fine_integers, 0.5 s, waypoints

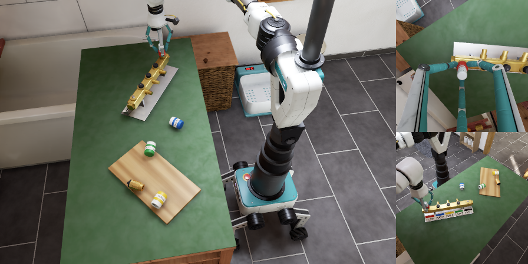R 450 -435 982, 0 -1 -100, 84 55 -1, 25, tips 0 -18 199, 16 10 199, -17 9 199. Base. Camera 446 681 1891, -8 -58 -81, -99 15 -1
44996,-43496,98163,14896,27653,-136,2487,0,-1835,19915,1645,992,19902,-1650,932,19909,0,0,0

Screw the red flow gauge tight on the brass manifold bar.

45000,-43492,98172,6053,30822,-105,3133,0,-2142,19923,1901,1147,19919,-1935,1133,19939,3,2,0
